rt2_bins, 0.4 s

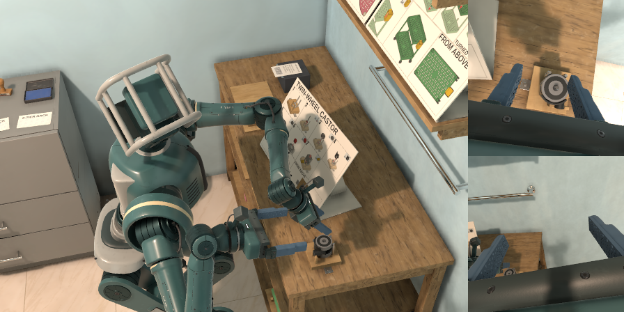R 381 -339 427, 95 25 -17, 27 -95 13, 110. L 502 -74 130, 60 11 -79, 18 -98 0, 62. Base. Camera 294 -1167 1436, -3 73 -68, 100 -1 -5

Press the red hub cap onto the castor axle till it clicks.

0 128 128 128 128 128 128 0 121 193 158 128 129 127 112 128 128 128
